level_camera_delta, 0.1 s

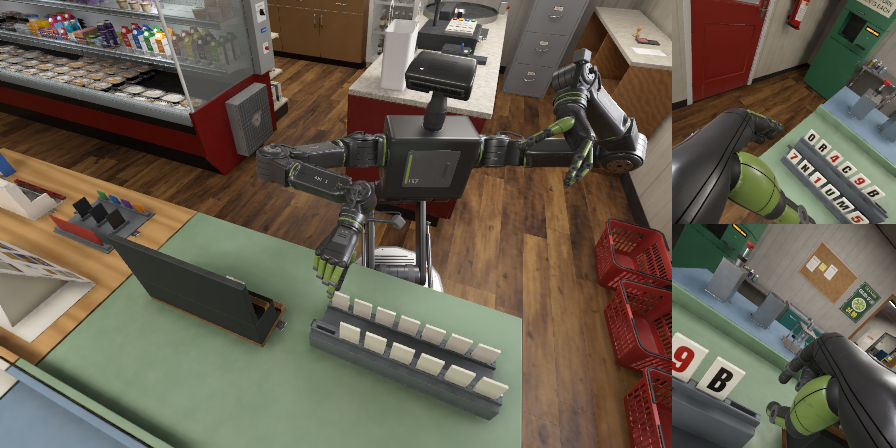R 0 611 400, -20 87 -45, -36 -49 -79, 12, tips 15 27 124, 15 67 125, 7 43 73, -10 40 66, -21 39 59. L 452 388 580, -73 55 -41, -54 -10 83, 96, tips 15 12 123, 21 -106 124, 4 -106 125, -13 -107 122, -28 -104 102. Base. Camera 787, 0 71 70, 100 0 0

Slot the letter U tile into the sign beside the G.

R554514493499499500500t500500500i500500500m500500500r500500500l500500500 L500500500500500500500 B500500500
